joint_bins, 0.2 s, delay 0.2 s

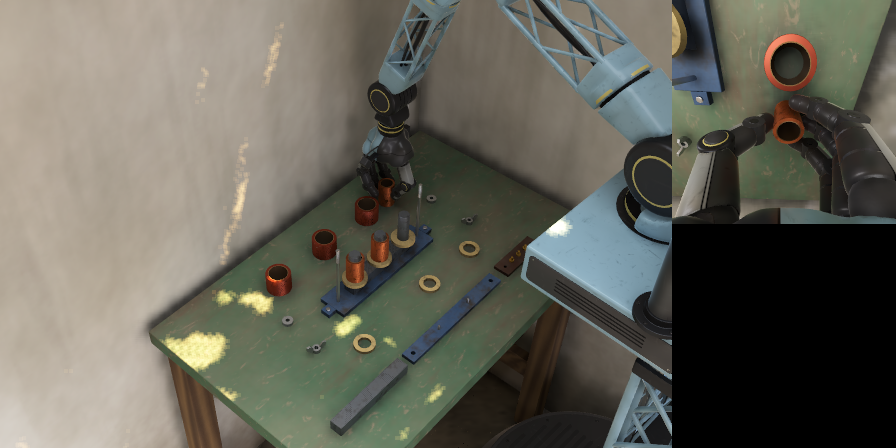R joints 4 61 3 99 -6 20 -1, 714 -21 851, 0 0 -100, 100 7 0, 34, tips 0 -24 175, 30 15 175, 0 33 179, -30 15 175. Torso joints 699. Camera -345 1143 2269, 52 -49 -70, -69 -72 -1

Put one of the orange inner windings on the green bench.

128 128 128 128 128 128 128 59 128 125 129 128 128 128 128 134 129 128 128 128 128
